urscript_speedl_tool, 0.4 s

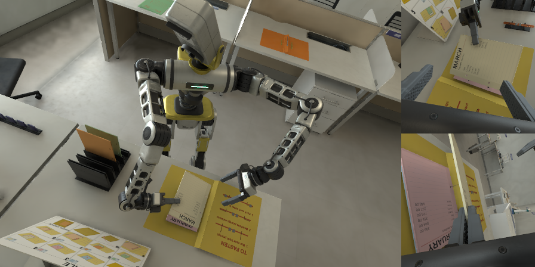R 64 959 320, 94 31 15, 33 -94 -11, 3. L 241 828 330, -71 68 -18, 9 33 94, 110. Base. Camera 1064, 14 80 58, 98 -17 0

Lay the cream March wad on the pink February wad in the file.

speedl(in_tool([-0.003, -0.014, 0.009, 0.00, 0.00, 0.00]), a=5) # right
rq_move(254) # right
speedl(in_tool([0.000, 0.000, 0.000, 0.00, 0.00, 0.00]), a=5) # left
rq_move(0) # left
set_base([0.000, 0.000, 0.000])
